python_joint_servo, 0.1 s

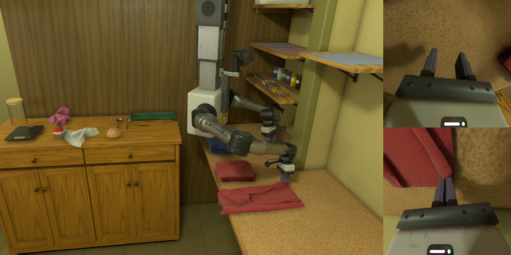R joints 94 43 -110 100 83 -74 23, 542 -241 45, 8 -9 -99, -58 81 -12, 2. L joints 71 25 -73 126 68 -108 66, 404 52 124, 21 1 -98, -44 -89 -10, 40. Torso joints 412. Base. Camera 606 -1630 891, -37 84 -39, 91 41 2
right.servo_j([1.635, 0.748, -1.927, 1.752, 1.442, -1.294, 0.407])
right.gripper.move(0.002)
left.servo_j([1.245, 0.439, -1.282, 2.199, 1.191, -1.883, 1.157])
left.gripper.move(0.040)
torso.move(0.412)
base.move(0.000, 0.000, 0.000)

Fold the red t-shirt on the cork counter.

right.servo_j([1.638, 0.751, -1.918, 1.742, 1.464, -1.298, 0.387])
right.gripper.move(0.003)
